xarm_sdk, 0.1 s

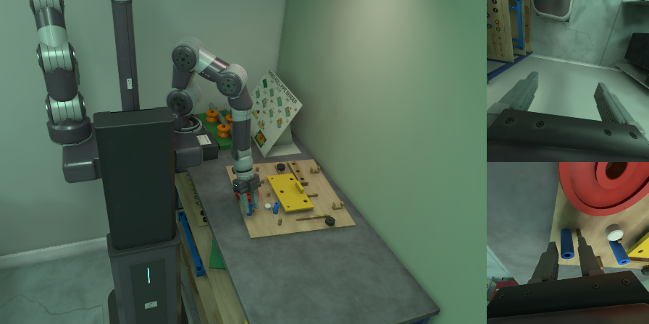R -135 -401 49, -36 -12 -92, 32 -95 -1, 34. L 386 208 367, 0 0 -100, 0 100 0, 94. Base. Camera -1200 84 1082, 75 -31 -58, -33 -94 8
right.set_servo_cartesian([-135.5, -401.1, 48.6, -179.6, 22.6, 18.9])
right.set_gripper_position(308)
left.set_servo_cartesian([385.7, 208.1, 366.7, 180.0, -0.1, 180.0])
left.set_gripper_position(850)
base.move(0.0, 0.0, 0.0)

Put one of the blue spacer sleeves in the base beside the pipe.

right.set_servo_cartesian([-135.6, -401.5, 49.0, -179.7, 22.6, 18.9])
right.set_gripper_position(0)
left.set_servo_cartesian([385.6, 207.9, 366.8, 180.0, -0.1, 180.0])
base.move(0.1, 0.0, 0.0)
